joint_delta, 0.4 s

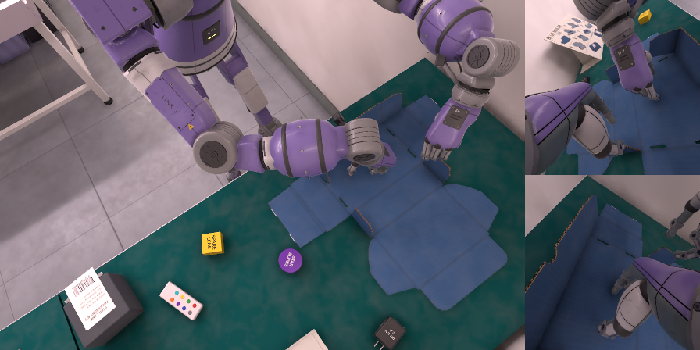R joints 80 0 -59 68 51 -79 -19, 513 101 26, -7 -25 -97, 29 92 -26, 33, tips 15 13 124, 15 80 125, 6 43 74, -10 40 66. L joints 80 40 -42 74 83 -76 -57, 594 218 106, 10 5 -99, -29 96 2, 18, tips 15 -22 124, 16 -67 124, 6 -43 74, -10 -40 65. Torso joints 425. Base. Camera 674 -244 830, -36 16 -92, 61 79 -10

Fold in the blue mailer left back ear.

R499492493482495503498512t499500500i498523498m500499500r500500500 L551452504371553437235504t500501501i499495501m500500501r500500501 B500500500
